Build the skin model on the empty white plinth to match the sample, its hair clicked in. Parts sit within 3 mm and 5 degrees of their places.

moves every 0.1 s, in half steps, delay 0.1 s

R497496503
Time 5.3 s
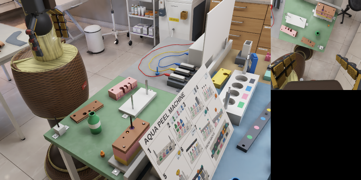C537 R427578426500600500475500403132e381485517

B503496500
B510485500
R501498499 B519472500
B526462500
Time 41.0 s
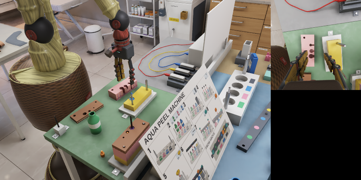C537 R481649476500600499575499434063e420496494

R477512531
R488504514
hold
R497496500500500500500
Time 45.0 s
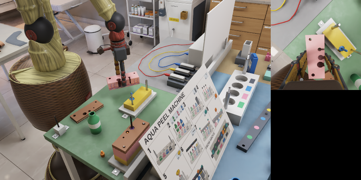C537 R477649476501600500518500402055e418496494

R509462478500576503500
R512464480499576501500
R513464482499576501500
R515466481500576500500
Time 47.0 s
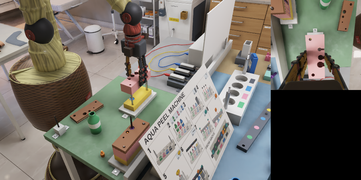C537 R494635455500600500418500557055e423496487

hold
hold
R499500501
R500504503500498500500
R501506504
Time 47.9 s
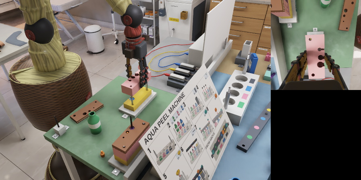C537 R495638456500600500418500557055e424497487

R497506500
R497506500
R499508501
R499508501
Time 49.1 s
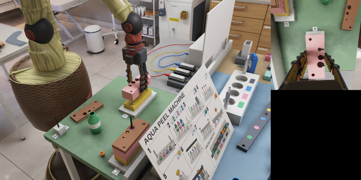C537 R495645456500600500418500557055e428500485

R499506501
R499506501
R497508500
R497508500
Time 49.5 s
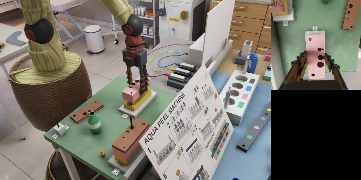C537 R495647456500600500418500557055e429501484

R497508500
R499508499
R499508499
R499506501
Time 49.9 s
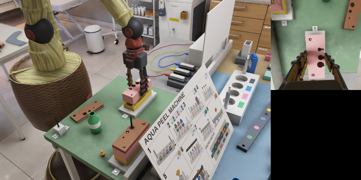C537 R495650456500600500418500557055e431502484

R499506501
R497506500
R499506499
R499506499
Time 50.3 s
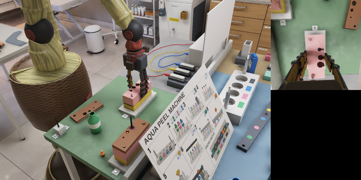C537 R495652456500600500418500557055e432503483

R497506500
hold
R499502501
hold
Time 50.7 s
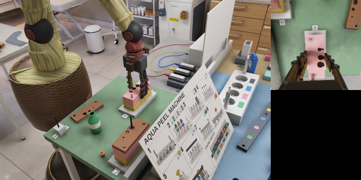C537 R495653456500600500418500557055e433504483

R499496499500500500500
R497496500
hold
hold
hold
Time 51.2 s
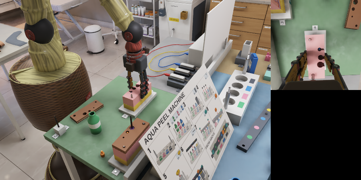C537 R495653456501600500418500557055e432504483

hold
R497496500500500500510
R497498500501500501509
hold
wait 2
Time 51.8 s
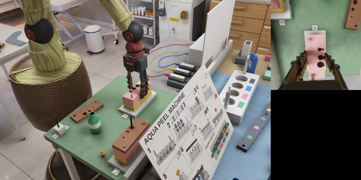C537 R495653456500600501418500557060e433504483

hold
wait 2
R499480501
R499464499
R499454496499498499500
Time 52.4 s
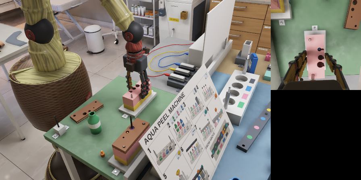C537 R495653456500600501418499557065e432503483

R493458490500496500485
R484462471500486500500
R476466449500474500471
R465468423500456500500
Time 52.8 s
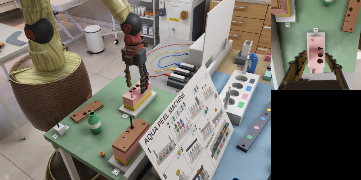C537 R494644453500600500415500553065e427500484

R460472406500442500460
R460486400500432500464
R461504404499428501500
R465522411499428501500
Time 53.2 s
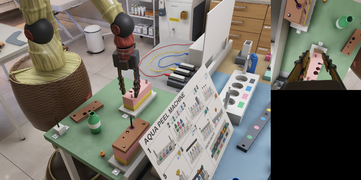C537 R487639435501600501402501518039e422499478

R471530417497428500500
R471536423497428500500
R469538424497428500500
R468536423497428500500
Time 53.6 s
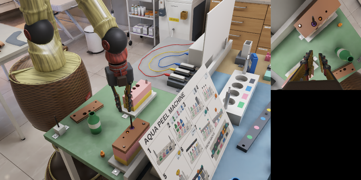C537 R481644419500600501404501473020e424503468

R467532416497428500500
R461524410497428500500
R457516406497430500500
R458508410497440500500
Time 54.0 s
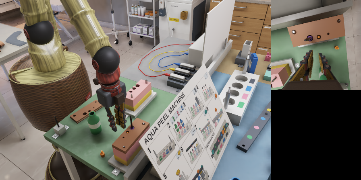C537 R474652400500600501434501425020e425509456

R461502418497454500500
R472498441499470501500
R481496463499484501500
R492496486497494500500
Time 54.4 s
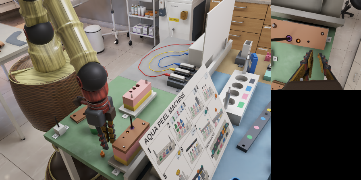C537 R466653382500600501464501407020e422514447

R497496497
hold
R499496501500500500500
hold
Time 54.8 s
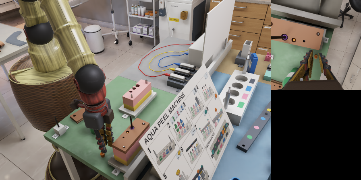C537 R465653380500600500466500406020e422514446

hold
hold
hold
R498496504
R498496507
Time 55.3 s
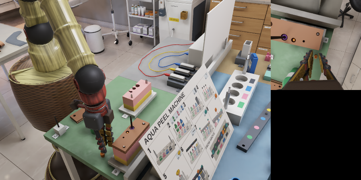C537 R465653380500600500467500406020e422514446

hold
hold
hold
R489504505
R480516508
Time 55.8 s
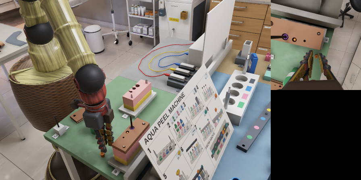C537 R465653381500600500467500406020e422514446

R479526509
R484532507
R491532505
R497526506
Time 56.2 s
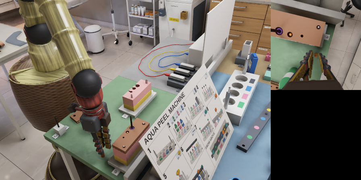C537 R462659381500600500466500406020e422515444

R500510503
hold
hold
R497496503500500500480
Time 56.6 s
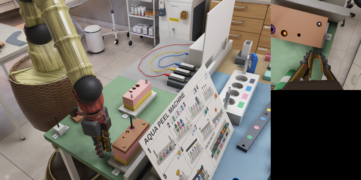C537 R462663382500600500467500406020e422517443

hold
hold
hold
R500496503
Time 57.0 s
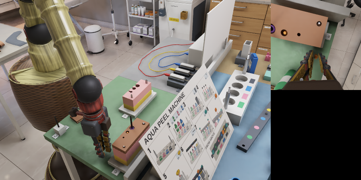C537 R461663382500600500467500406016e422517443

hold
hold
hold
hold
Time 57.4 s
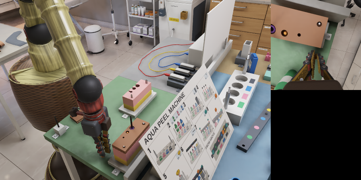C537 R462662382500600500467500406006e423517443

hold
hold
hold
R499484501
R498468504
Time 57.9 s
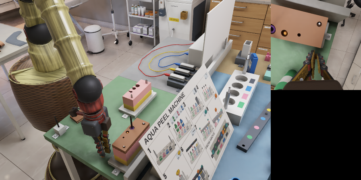C537 R462662382500600500467500406006e423517443

R504450513
R511440529
R524436551
R535442574
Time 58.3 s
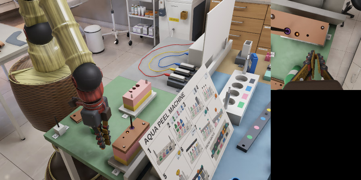C537 R463654384500600500466500406006e421512448

R542452590
R543462597
R543468600500496500500
R541470601501490501500
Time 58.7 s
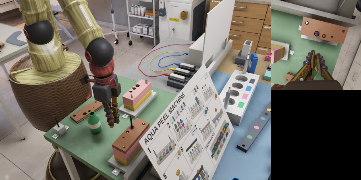C537 R472644404500600499467499406006e420505461

R539466601503486500500
R539464601503486500500
R536464601501484499500
R534468603501484499500
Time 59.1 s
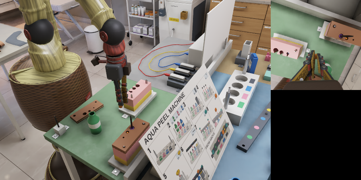C537 R479638421499600499474499403006e420499473

R536482604503484500500
R537498606503484500500
R537514597503486500500
R533522584501488499500
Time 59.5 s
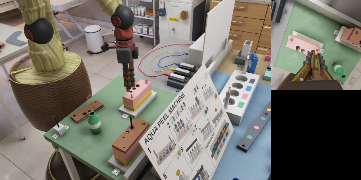C537 R488635445499600498487498401006e419496484

R525520561
R516514537501496499500
R507506516
hold
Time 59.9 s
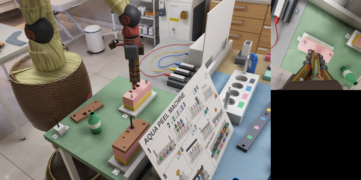C537 R493639457499600499491499400006e423497488

hold
R497498500
hold
hold
R499498499
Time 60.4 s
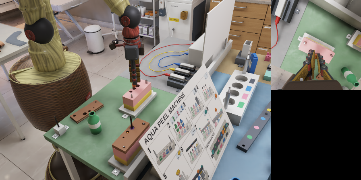C537 R493639457500600499491499400006e423497488

R497498497
hold
hold
hold
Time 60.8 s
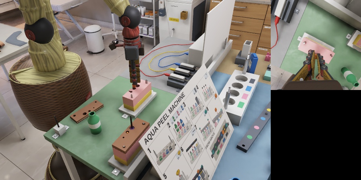C537 R493639457500600499491499400006e423498487

R497498500
R496504501503500500500
R494508500
R496508498
R497508500
R497508500
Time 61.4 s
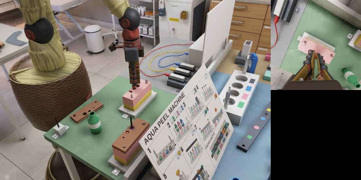C537 R492641457500600500491500400006e424498487

R497508500
R497508500
R499510501
R499510501
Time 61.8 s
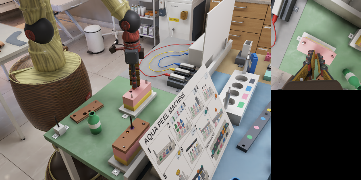C537 R492643457500600500491500400006e425499486

R497508500
R497506500
R497504500
hold
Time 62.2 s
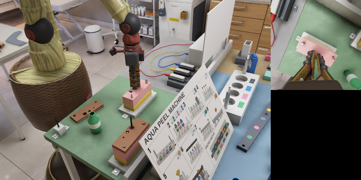C537 R492646457500600500491500400006e427500486

hold
hold
R497498500500500500510
hold
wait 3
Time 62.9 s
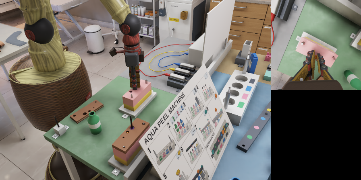C537 R492646457500600500491500400006e427500485

hold
hold
hold
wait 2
R497484500
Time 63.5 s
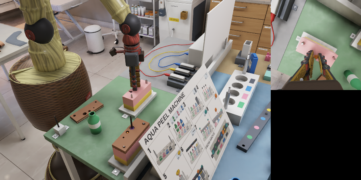C537 R492646457500600500491500400016e427500486

R501470499500500500509
R520464495
R540470490
R570476483500498500500
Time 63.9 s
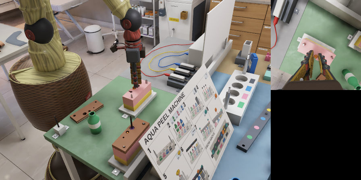C537 R494642456500600500491500400016e426499486

R595476481501496499500
R609480479501492499500
R611488480499490499500
R612498484499488499500
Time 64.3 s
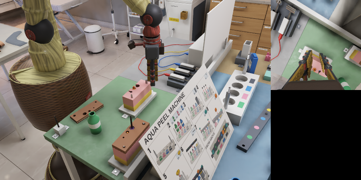C537 R515637452499600501495501400025e436503484

R612506490500488497500
R612516493500488497500
R612522496500488497500
R610528497500486497500
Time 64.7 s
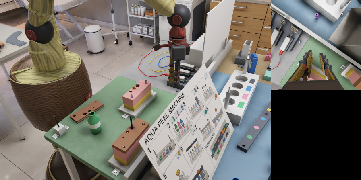C537 R536639451499600501503501400025e452514480

R609530498499486496500
R610528500499488496500
R609524501500488497500
R605518500500490497500
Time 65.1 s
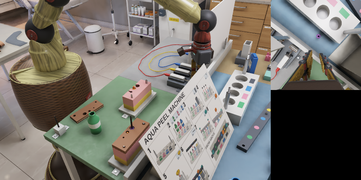C537 R562646451499600500513501401025e468530479

R596514499499492496500
R572506500499494496500
R544500500
R518494499
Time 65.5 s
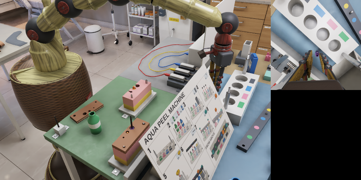C537 R581649451499600500518500402025e481550478

R504494499
hold
hold
hold
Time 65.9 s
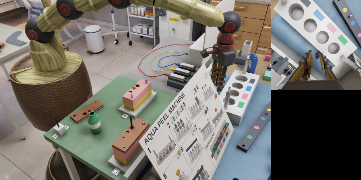C537 R582648451500600500518500402025e483553478

R496498498
R490500496
R480502494
R470510492
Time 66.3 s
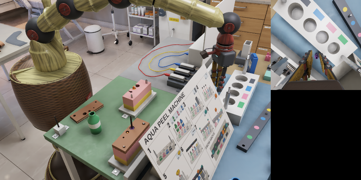C537 R582649450500600500518500402025e483552478

R462516489
R468524489
R480526494
R492526500
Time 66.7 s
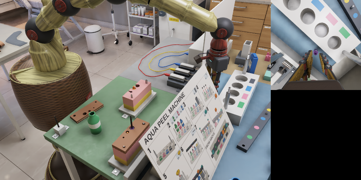C537 R576654449501600500518500402025e480548477

R497524500
R497516500
hold
hold
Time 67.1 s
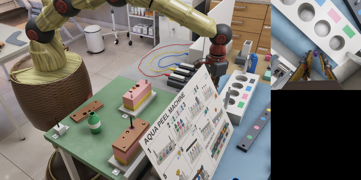C537 R576659449500600500518500402025e481550476

hold
R496496501499500501475
R497498500
hold
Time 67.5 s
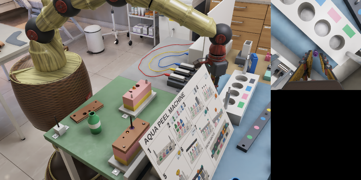C537 R576658449500600499518500402025e481550476

hold
hold
hold
hold
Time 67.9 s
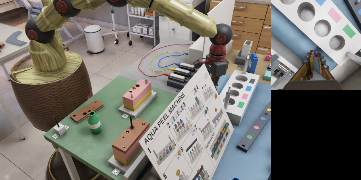C537 R576658449500600499518499402012e481551477

hold
hold
hold
hold
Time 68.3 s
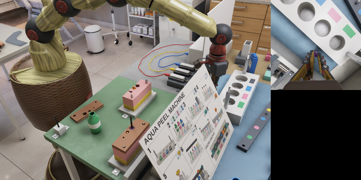C537 R576658449500600499518499402011e481551477

hold
hold
hold
R496494498
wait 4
R496484498
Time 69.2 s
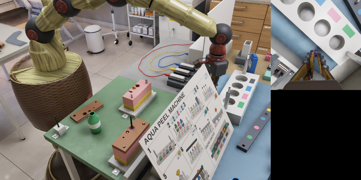C537 R576658448500600499518499402011e481550477

R492468500
R477448502501496499500
R459436506503492500500
R436428508501488501500
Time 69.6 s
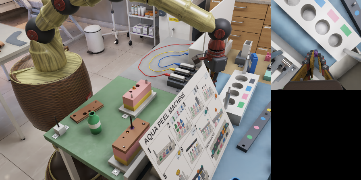C537 R573652449500600500520500402011e478546477

R419428511501486501500
R406434512500482500500
R399438510501480501500
R395448509500480503500
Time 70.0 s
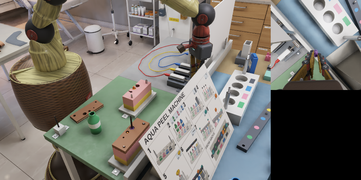C537 R559640451501600500529500404011e466527479

R394454507500478503500
R389464509500478503500
R388472507501478501500
R385484510501478501500
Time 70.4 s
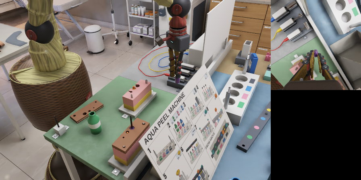C537 R537631453501600500543499410011e449511483

R385492513501478504500
R386504517500480503500
R391512521500482503500
R398516526501484501500
